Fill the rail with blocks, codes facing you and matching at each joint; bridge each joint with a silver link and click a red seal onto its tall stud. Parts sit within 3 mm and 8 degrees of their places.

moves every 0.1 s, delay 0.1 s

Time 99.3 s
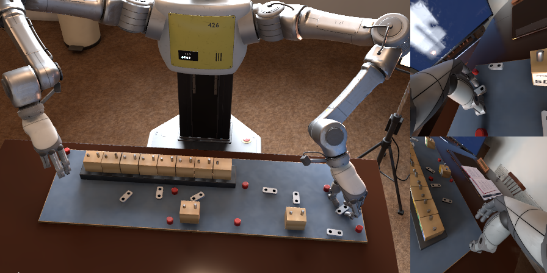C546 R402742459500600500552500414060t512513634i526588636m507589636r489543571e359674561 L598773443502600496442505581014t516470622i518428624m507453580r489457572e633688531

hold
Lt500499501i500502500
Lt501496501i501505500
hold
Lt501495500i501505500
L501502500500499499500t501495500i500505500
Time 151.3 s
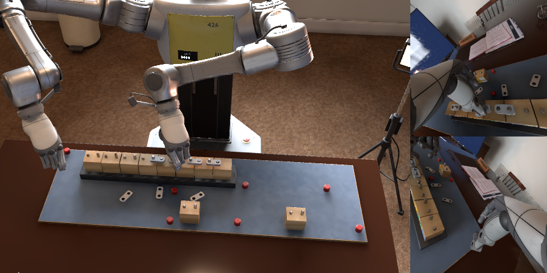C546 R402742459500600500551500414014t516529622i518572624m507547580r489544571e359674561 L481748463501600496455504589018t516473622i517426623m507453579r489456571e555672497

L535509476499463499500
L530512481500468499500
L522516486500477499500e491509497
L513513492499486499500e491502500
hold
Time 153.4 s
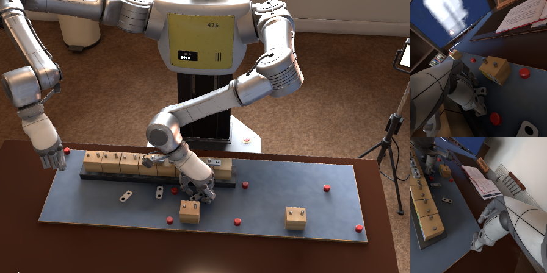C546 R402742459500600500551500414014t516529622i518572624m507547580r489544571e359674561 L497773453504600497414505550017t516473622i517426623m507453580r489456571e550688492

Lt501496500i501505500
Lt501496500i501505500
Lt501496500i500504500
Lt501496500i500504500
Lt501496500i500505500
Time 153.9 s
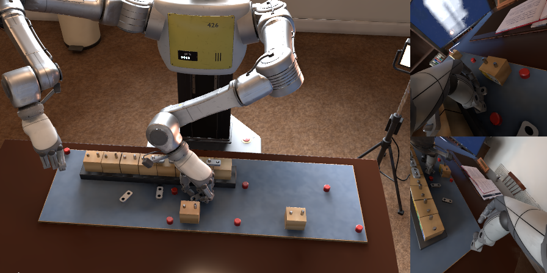C546 R402742459500600500552500414014t516529622i518572624m507547580r489544571e359674561 L497773453504600497414505550009t517467622i518432624m507453580r489456571e550688492

Lt500499500i500502499
Lt500497499i501503498m500500497r500500497
hold
L501499497t500496499i500504499m500500496r500500497e496500500
L500499492t500496499m500500497r500500497e495502500
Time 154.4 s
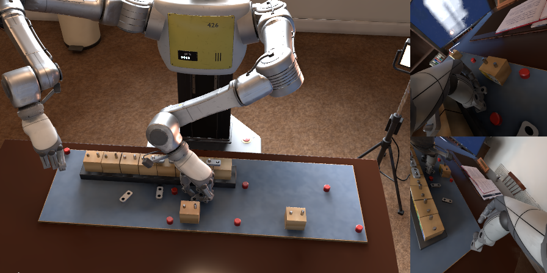C546 R402742459500600500551500414014t516529622i518572624m507547580r489544571e359674561 L497773453504600497414505550006t517465622i519434623m507453578r489456569e550688492

L500498491t500496499m500500497r500500497e495502500
Lt500497499m500500497r500500497
Lm500500497r500499498
Lt500497499r500499498
hold
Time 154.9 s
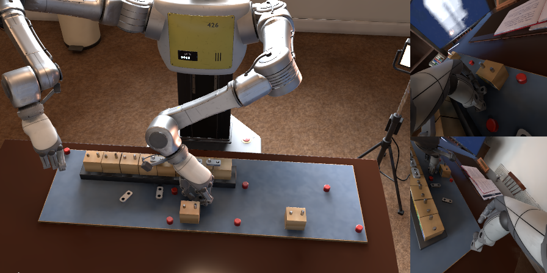C546 R402742459500600500552500414014t516529622i518572624m507547580r489544571e359674561 L496773450504600497414505550005t517465622i518434623m507453573r489456565e549688492

Lt500498500i500502500
Lt500501500i500501500m500500501r500501501
L501500501i500499500
Lt500501500
Lt500501500i500498500
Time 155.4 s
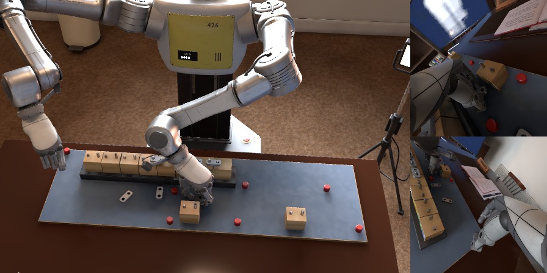C546 R402742459500600500551500414014t516529622i518572624m507547580r489544571e359674561 L497773450504600497414505550007t517466622i518434624m507453573r489456565e549688492

Lt500501500i500498500
Lt499504500i499496500
Li499496500m500500502r500500502
Lm500500504r500500504
Lm500500505r500500505
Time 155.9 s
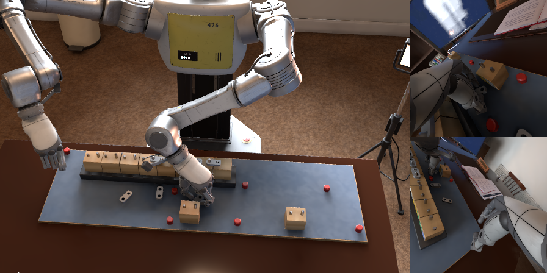C546 R402742459500600500552500414014t516529622i518572624m507547580r489544571e359674561 L497773450504600497414505550013t516469622i518429624m507453574r489456566e549688492

L501499501500503500500m500500504r500500504
L501499501500509500500t500501500
L502499501500513500500m500500502
L503499501500513500500r500500501
L502500501500510501500
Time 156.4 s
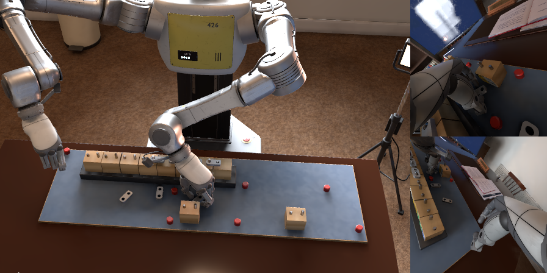C546 R402742459500600500552500414014t516529622i518572624m507547580r489544571e359674561 L497773450504600497421505562014t516471622i518428624m507453579r489457571e551687492

L501502501
L501502501500501500500
hold
L501502500500500500500t500500501
hold
hold
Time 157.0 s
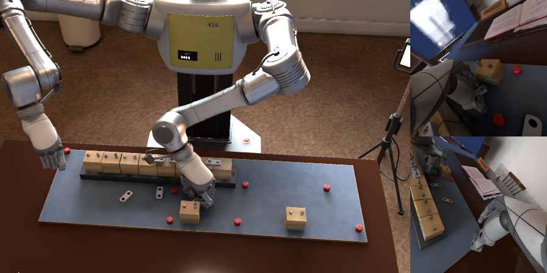C546 R402742459500600500552500414014t516529622i518572624m507547580r489544571e359674561 L497774450504600497426505567014t516471621i518428624m507453580r489457571e554687492

Lt500498501i500503500
Lt501496501i501505500
hold
Lt501496500i501505500
L502502500t501495500i500505500
Li500505500
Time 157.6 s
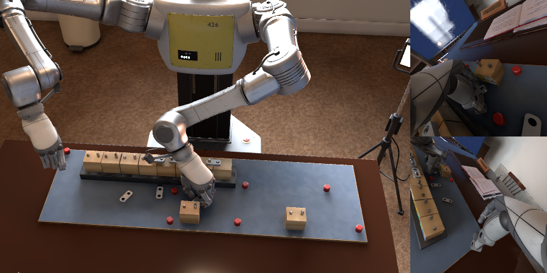C546 R402742459500600500551500414014t516529622i518572624m507547580r489544571e359674561 L497773450503600497426504567010t516469622i519432624m507453580r489457571e554687492

Lt500496500i500505500
Lt500499500i500501500
Lt500497499i501503498m500500499r500500499
L501498501t500494498i501506497m500500496r500500497
L501494501t500494498i501507497
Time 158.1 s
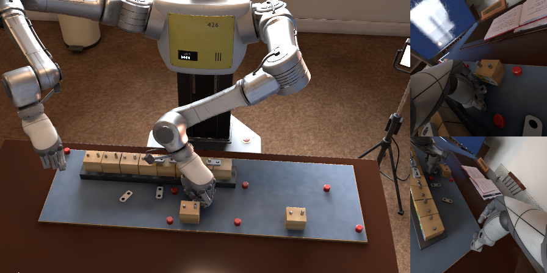C546 R402742459500600500552500414014t516529622i518572624m507547580r489544571e359674561 L497774450503600497426505567006t517466622i519435623m507453579r489457571e554687492

L501488501t500494499m500500497r500500497
L501483502m500500497r500500497
L500473502t500494498m500500497r500500497
L497465503500502500500t500493498m500500497r500500497e499479506
L485460510500509500500t500493498i501506498m500500497r500499497
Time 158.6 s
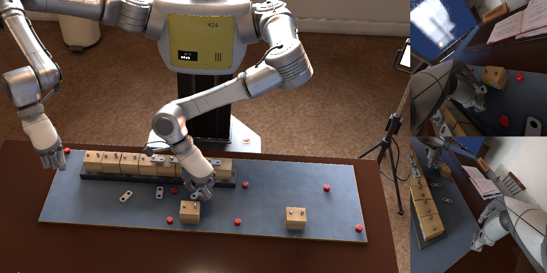C546 R402742459500600500552500414014t516529622i518572624m507547580r489544571e359674561 L497764450503600497426505567005t517466622i519436623m507453574r489456566e555683493

L472460518500518500500
L461469525500525500500t500493498m500500497r500499497
L454479528500528500500
L451486530500530500500t500493498m500499497r500499498e483492505
L450490530500531500500e483494504
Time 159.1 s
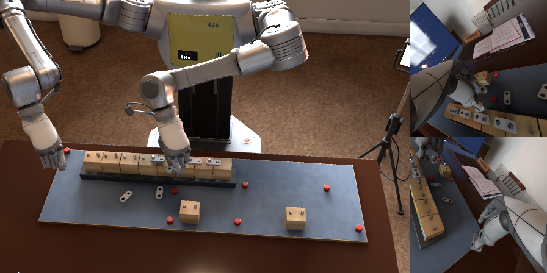C546 R402742459500600500551500414014t516529622i518572624m507547580r489544571e359674561 L478748461502600495458505590005t517465622i519436623m507453570r489455562e552672497

L451493530500531501500e484499502
L455497528501529501500t500494498m500499499r500499499e485504500
L469504520501521501500e488507499
L481509512500512501500
L492508505500505501500
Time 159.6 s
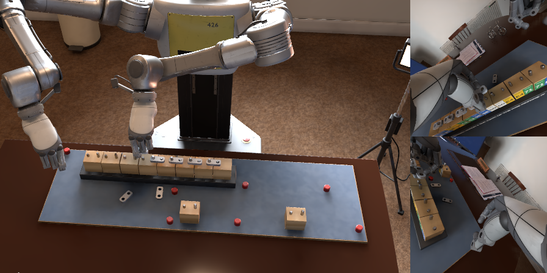C546 R402742459500600500552500414014t516529622i518572624m507547580r489544571e359674561 L455747474501600495504505600006t517465622i519436623m507451567r489454560e543670499

hold
hold
hold
L501504501500501500500
L501508500
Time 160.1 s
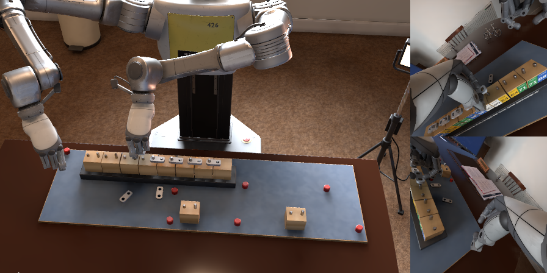C546 R402742459500600500552500414014t516529622i518572624m507547580r489544571e359674561 L454749475500600495507505600006t517465622i519436623m507451567r489454560e542672498

L501510500500501500500
L501508500
L501507501
L502507501
L502508501
